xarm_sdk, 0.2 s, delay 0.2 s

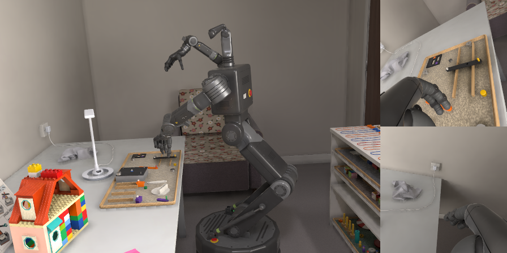R 459 -226 479, -5 41 -91, 99 12 0, 96, tips 15 -12 123, 21 106 124, 4 106 125, -13 107 122, -28 104 102. L 231 398 110, 5 -8 -100, -79 60 -9, 32, tips 15 -23 124, 24 -70 125, 7 -70 125, -10 -40 66, -22 -39 59. Base. Camera -648 1992 696, 41 -88 -24, -91 -40 -7
right.set_servo_cartesian([459.5, -225.8, 478.6, -179.9, -24.5, 96.9])
right.set_gripper_position(850)
right.move_thumb(14.9, -12.0, 123.1)
right.move_index(21.1, 105.6, 124.2)
right.move_middle(4.0, 106.3, 125.3)
right.move_ring(-12.5, 106.7, 121.6)
right.move_little(-28.1, 104.4, 102.2)
left.set_servo_cartesian([230.7, 398.0, 110.4, -174.9, -2.1, -127.4])
left.set_gripper_position(286)
left.move_thumb(15.2, -23.0, 124.4)
left.move_index(23.6, -70.5, 124.9)
left.move_middle(6.6, -70.1, 125.1)
left.move_ring(-9.9, -40.0, 65.9)
left.move_little(-21.6, -39.4, 59.3)
base.move(0.0, 0.0, 0.0)

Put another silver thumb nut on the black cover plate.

right.set_servo_cartesian([459.6, -225.8, 478.5, -179.9, -24.4, 96.9])
left.set_servo_cartesian([210.6, 382.6, 65.4, -179.1, 0.1, -142.2])
left.move_thumb(15.2, -23.4, 124.1)
left.move_index(23.6, -70.4, 124.9)
left.move_middle(6.7, -70.0, 125.1)
left.move_ring(-9.9, -40.1, 65.8)
left.move_little(-21.5, -39.4, 59.3)
